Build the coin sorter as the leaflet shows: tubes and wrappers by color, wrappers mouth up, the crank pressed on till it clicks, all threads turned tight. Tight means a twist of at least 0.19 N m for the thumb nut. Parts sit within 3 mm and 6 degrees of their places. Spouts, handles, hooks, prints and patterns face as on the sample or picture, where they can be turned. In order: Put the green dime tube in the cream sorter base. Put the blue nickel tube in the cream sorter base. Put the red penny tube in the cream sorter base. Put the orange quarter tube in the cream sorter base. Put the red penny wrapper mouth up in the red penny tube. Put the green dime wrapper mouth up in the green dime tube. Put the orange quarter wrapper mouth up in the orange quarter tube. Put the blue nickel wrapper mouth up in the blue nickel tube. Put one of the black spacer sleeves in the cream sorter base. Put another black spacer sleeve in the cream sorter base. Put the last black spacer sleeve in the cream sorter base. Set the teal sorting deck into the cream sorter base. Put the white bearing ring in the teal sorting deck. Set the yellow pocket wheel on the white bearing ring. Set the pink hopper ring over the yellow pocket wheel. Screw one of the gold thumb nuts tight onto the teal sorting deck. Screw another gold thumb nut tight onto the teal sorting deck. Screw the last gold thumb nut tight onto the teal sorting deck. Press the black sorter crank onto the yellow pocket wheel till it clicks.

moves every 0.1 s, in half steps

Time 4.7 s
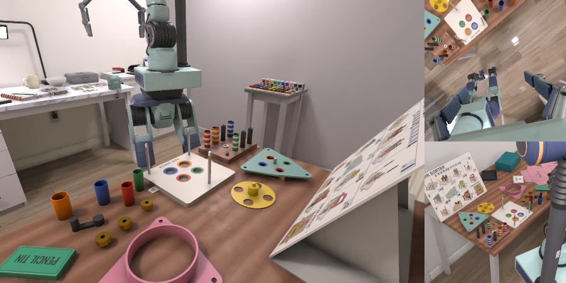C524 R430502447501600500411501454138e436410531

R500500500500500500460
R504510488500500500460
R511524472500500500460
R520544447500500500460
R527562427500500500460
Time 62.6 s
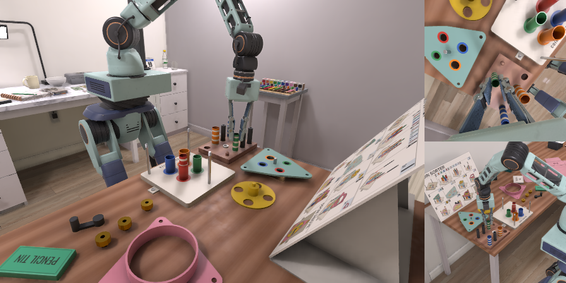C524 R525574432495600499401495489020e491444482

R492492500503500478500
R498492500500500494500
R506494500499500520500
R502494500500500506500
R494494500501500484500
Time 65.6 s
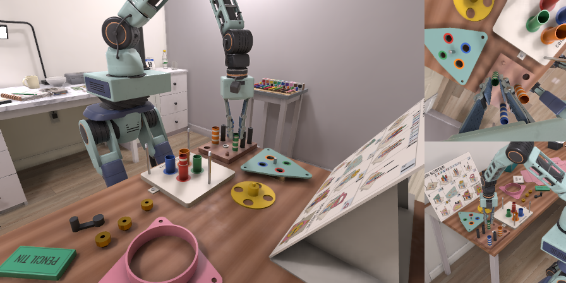C524 R525573431503600501401503489020e486439479

hold
R500494500498500504500
hold
hold
R504494500500500508500
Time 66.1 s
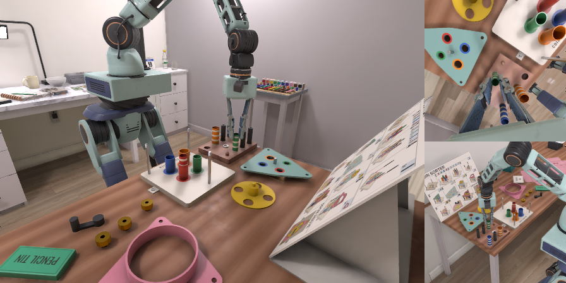C524 R525573432499600500401499489020e488441481

R506494500500500512500
R500494500500500494500
R492494500503500478500
R498496500502500494500
R508496500499500518500
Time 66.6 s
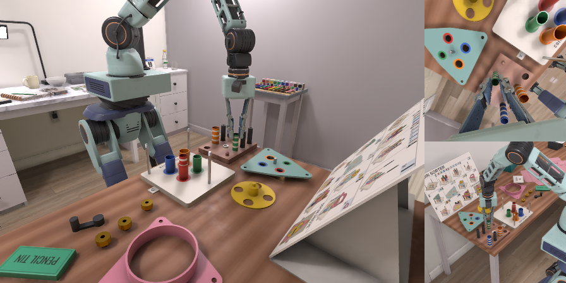C524 R525572431500600501401500489020e487440479

R502496502498500506500
R492496500501500484500e476474489
R498496500500500496500e496494502
R508496502499500518500e525528525
R502496502500500504500
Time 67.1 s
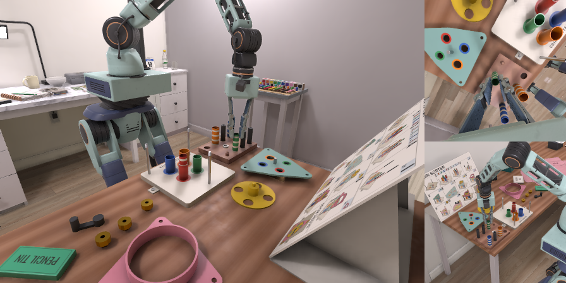C524 R526572432496600500401496489020e489442482

R490496500501500482500
R492496500500500488500
R500496500500500506500
R502496500498500510500
hold
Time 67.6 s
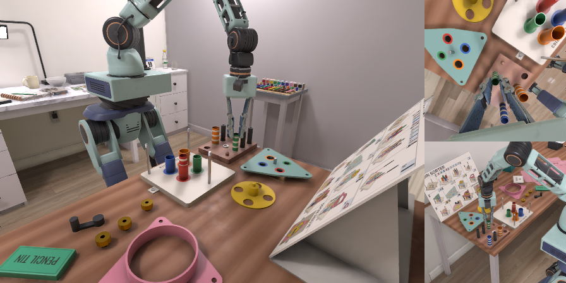C524 R525572431500600500401500489020e488440481

R500496500
hold
hold
R500498500
R500500500500500500506
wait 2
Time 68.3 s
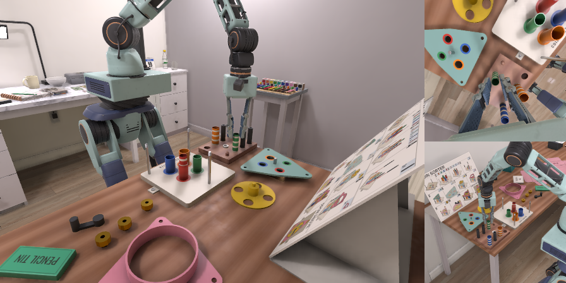C524 R525572431500600500401500490025e488441482

hold
R500504500
R500514500
R498524500
R498518500
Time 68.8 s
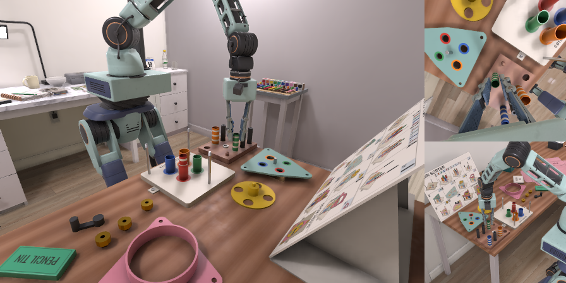C524 R525575431500600500401500490026e489442481

hold
hold
R500500500500500500492
hold
hold
hold
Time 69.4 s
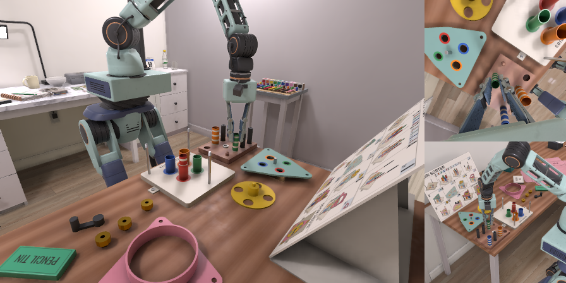C524 R525575431500600500401500490020e489443480

hold
R500496500
R500494500
R500492500
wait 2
R504492500498500508500
R506492502498500512500
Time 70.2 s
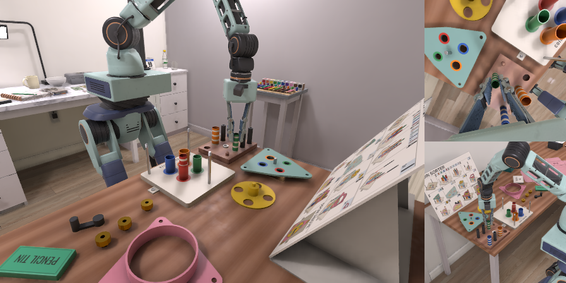C524 R525575431498600499401498490020e490444482

R498492502500500494497
R492492500503500478500
R498494500502500494500
R506494502499500518500
R502494502500500506500
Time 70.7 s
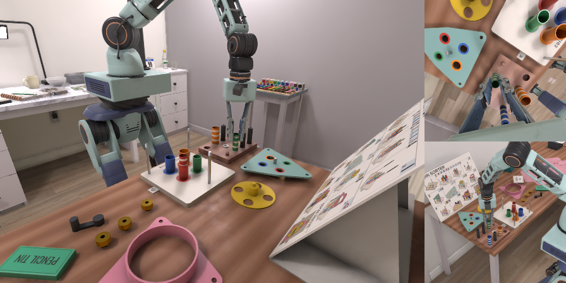C524 R525575431498600499401498490020e490443481

R494494500501500484500
R498494500500500494500
R506494502499500516500
R502494502500500506500
R492494500501500482500
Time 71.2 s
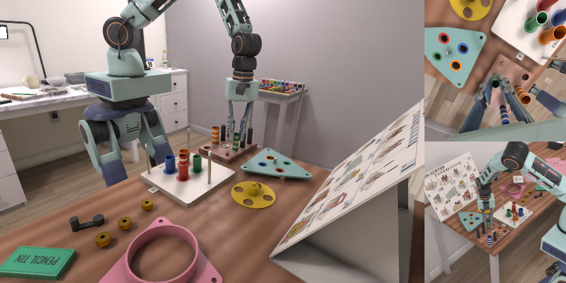C524 R526575431498600499401498490020e490443481

R492494500500500488500
R500494500500500506500
R502494500500500510500
hold
hold
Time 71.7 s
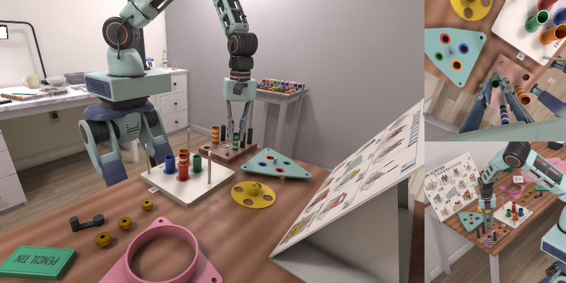C524 R525574431500600500401500490019e489442480

R504496502500500508500
R506494502500500512500
R498494502500498494500
R490494500501498478500
R496494500500500496500
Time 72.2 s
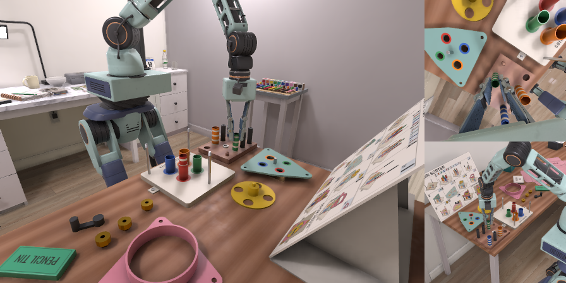C524 R525574431504600500401504489020e487440479

R508494502499500518500
R502494502500500506500
R492496500501500482500e477472483
R498496500500500494500e496492502
R508496502499500516500
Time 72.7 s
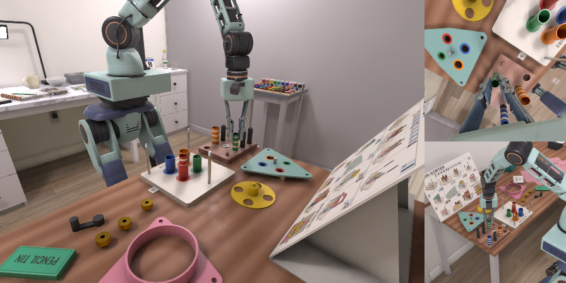C524 R525574431503600500401503490020e488441480

R502494502500500506500
R492496500501500482500
R492496500501500486500
R500494500500500506500
hold
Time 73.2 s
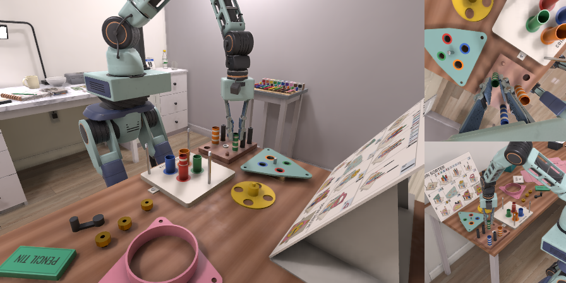C524 R525574431502600500401502490020e488441480

R502494502498500504500
hold
hold
R504494500500500508500
R506494500500500512500
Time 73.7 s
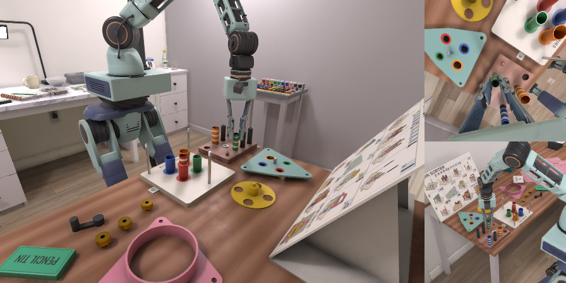C524 R525574431500600499401500490019e490443482

R498496500500500494500
R490494500503500478500
R498494500502500496500
R508494502499500518500
R502494502498500506500
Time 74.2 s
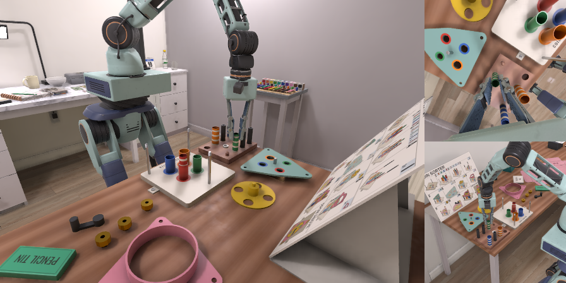C524 R525573431497600500401497490020e490443482

R492494500501500482500
R498496500500500494500
R508496502499500516500
R502496502500500506500
R490494500501500482500
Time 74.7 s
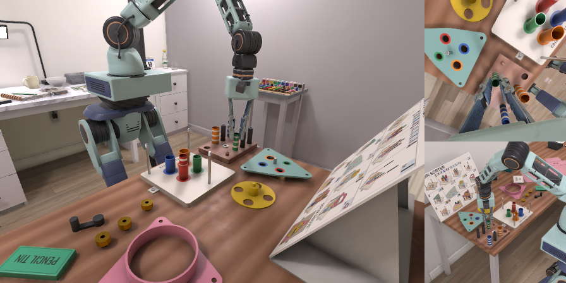C524 R526573431498600499401498490020e489442482

R492494500500500488500
R500494500500500506500
R502494500500500510500
hold
hold
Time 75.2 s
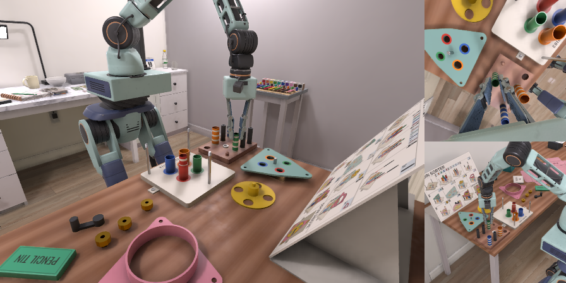C524 R525573431500600500401500490019e489441481

R506496502500500508500
R508494502500500512500
R498494502500500496500
R490494500501500478500
R496494500500500494500
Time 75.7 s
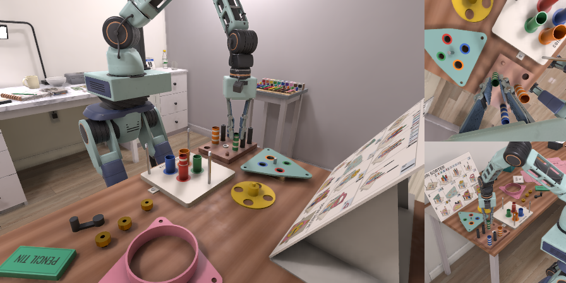C524 R525573431503600500401503490020e487440480

R508494502499498516500
R502494502500498506500
R492494500501500484500
R498494500500500496500
R508494502499500516500
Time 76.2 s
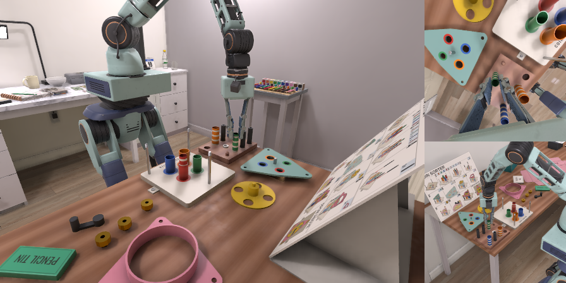C524 R525573431502600500401502489020e487440480

R502494502500500504500
R490496500501500482500
R492496500500500488500
R500494502500500506500
R504494502500500510500
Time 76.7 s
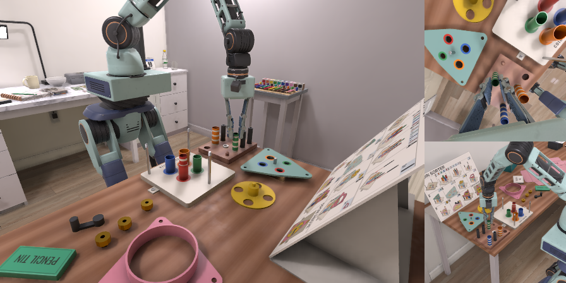C524 R525572431502600500401502490020e487440480

hold
hold
R504494500500500508500
R506494502500500512500
R498496502500500494500
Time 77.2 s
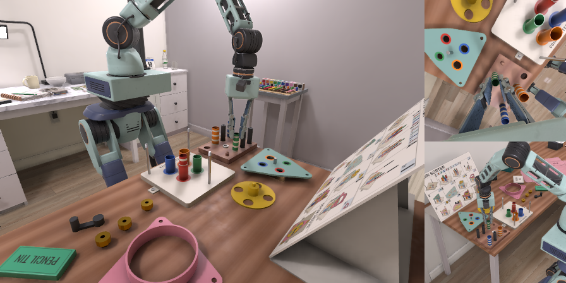C524 R526572431495600499401495490020e490443482

R490494500501500478500e467464479
R498496500500500494500
R508496502499500518500
R502496502500500506500
R492496500501500484500
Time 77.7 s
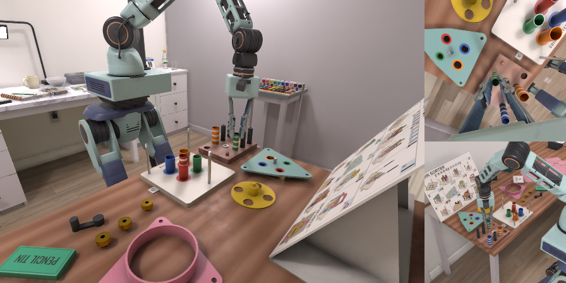C524 R526572431496600499401496490020e489442482

R496496500500500494500
R508496502499500516500
R502494502500500504500
R490494500501500482500
R492494500500500488500
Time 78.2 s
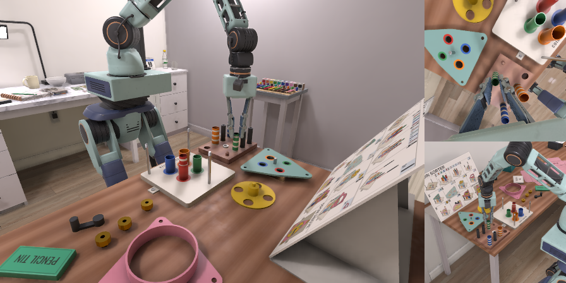C524 R525572431501600500401501490020e487439480

R500494500500500506500
R504494500500500510500
hold
hold
R500498500
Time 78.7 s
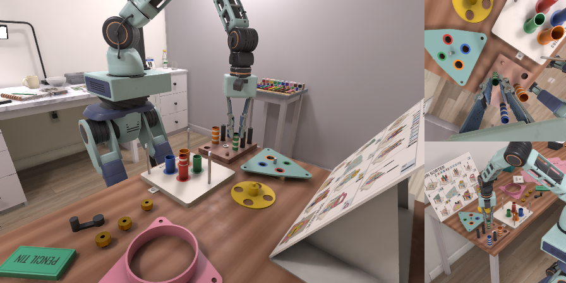C524 R525572431500600500401500490019e488440481

R500500500500500500506
hold
hold
hold
R498504500
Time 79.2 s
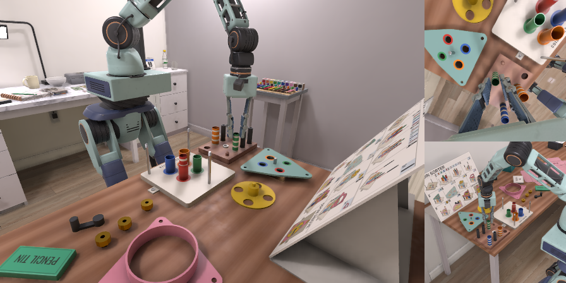C524 R525572431500600500401500490026e488440481

R498514500
R500524500
R500518500
hold
hold
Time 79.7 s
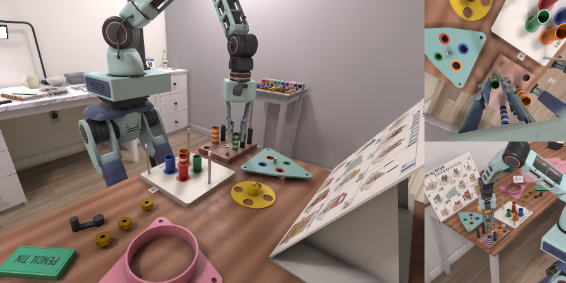C524 R525575431500600500401500490026e490442480

R500500500500500500492
hold
hold
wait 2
R500496500
R500492500
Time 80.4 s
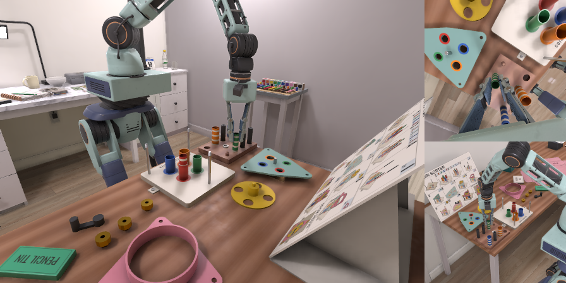C524 R525575431500600500400500490020e490442480

hold
hold
R504492500498500508500
R506492502498500512500
R498492502500500494497
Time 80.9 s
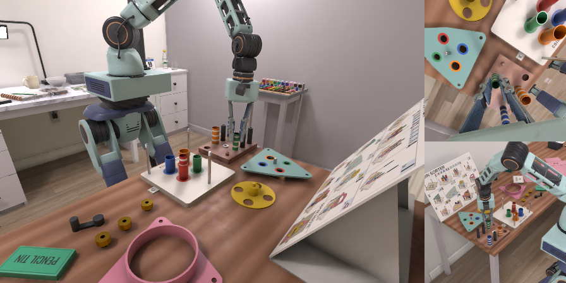C524 R526575431495600499401495490020e491445483

R492492500503500478500
R498492500502500496500
R506494502499500518500
R502494502500500504500
R492494500501500484500
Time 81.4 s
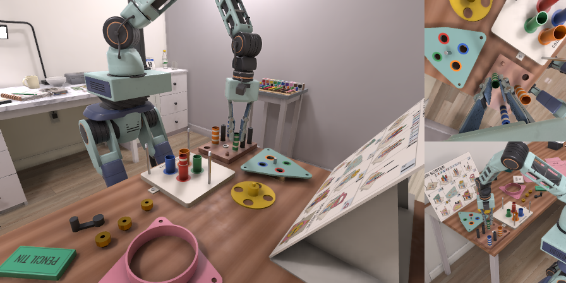C524 R526575431496600499401496490020e490443481

R498494500500500496500
R506494502499500516500
R502494502500500504500
R492494500501500482500
R492494500500500488500
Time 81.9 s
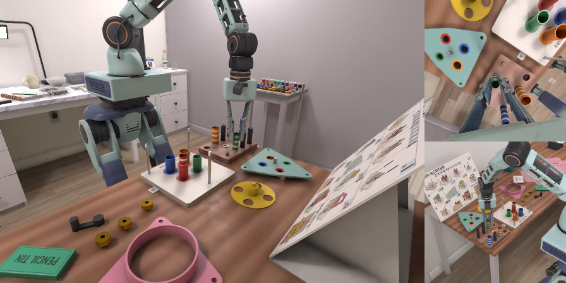C524 R525574431503600500401503490020e488440479

R500494500500500506500
R502494500500500510500
hold
hold
R504494502500500508500
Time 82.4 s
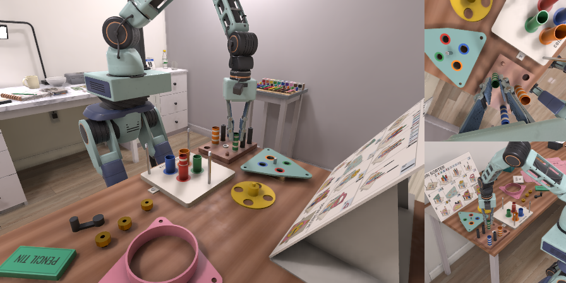C524 R525574431500600500400500490019e489442480

R506494502500500512500
R500494502500500496500e494492502
R490494500501500478500e469464479
R496494500500500494500
R508494502499500518500
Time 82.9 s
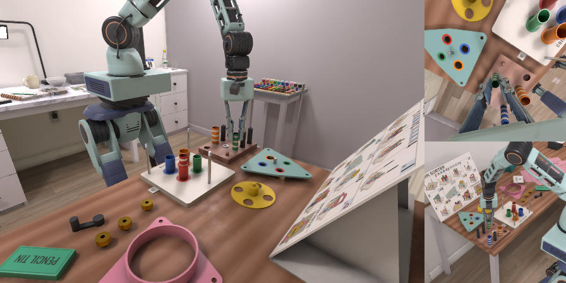C524 R525574431505600500401505490020e488441480

R502494502500500506500
R492494500501500484500
R496494500500500494500
R508494502499500516500
R502494502500500506500
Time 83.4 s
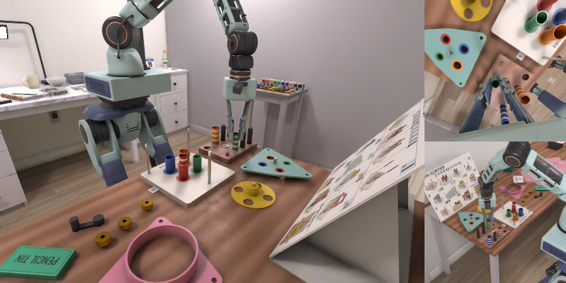C524 R525574431498600500400498490020e490443482

R492494500501500482500
R492494500500500488500
R500494500500500506500
R502494500500500510500
hold
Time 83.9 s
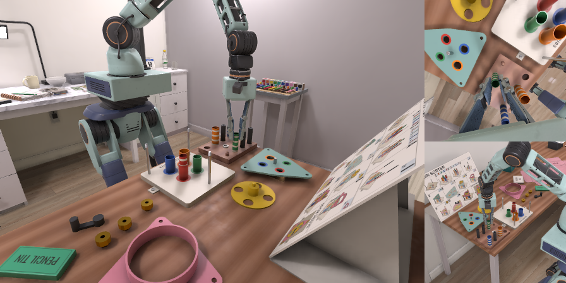C524 R525574431500600500400500490020e489441481

hold
R504494502498500508500
R506494502500500512500
R500494502500500496500
R490494500501500478500
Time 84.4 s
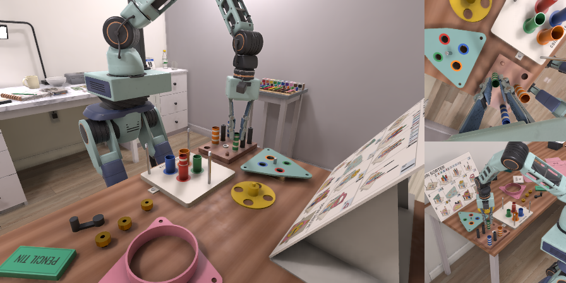C524 R526573431498600499400498491020e490443482

R496494500500498494500
R508494502499500518500
R504494502500500506500
R492494500501500484500
R496496500500500494500
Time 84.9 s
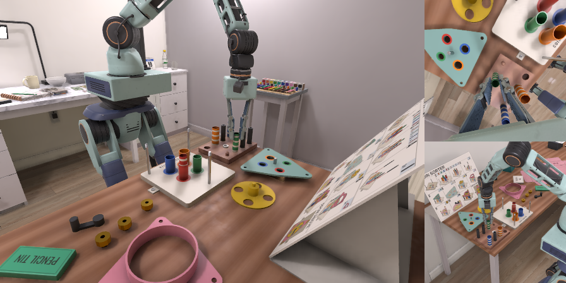C524 R525573431503600500401503490020e488440480

R508496502499500516500
R502496502500500506500
R492494500501500482500
R492494500501500486500
R500494500500500506500
